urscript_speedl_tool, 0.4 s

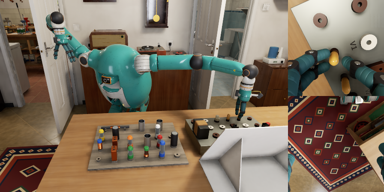R -501 295 1216, 0 100 0, 89 0 -45, 126, tips 0 -75 146, 12 74 147, -12 74 147. L 509 521 910, 0 100 0, -30 0 -95, 17, tips 0 17 145, 12 -17 147, -12 -17 147. Base. Camera 610, 0 41 91, 100 0 0

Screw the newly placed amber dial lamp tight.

speedl(in_tool([0.000, 0.000, 0.000, 0.00, 0.00, 0.00]), a=5) # right
rq_move(0) # right
set_thumb([0.000, 0.000, 0.000]) # right
set_index([0.000, 0.000, 0.000]) # right
set_middle([0.000, 0.000, 0.000]) # right
speedl(in_tool([0.006, -0.002, -0.002, 0.00, 0.01, -2.03]), a=5) # left
rq_move(219) # left
set_thumb([0.000, 0.000, 0.000]) # left
set_index([0.000, 0.000, 0.000]) # left
set_middle([0.000, 0.000, 0.000]) # left
set_base([0.000, 0.000, 0.000])
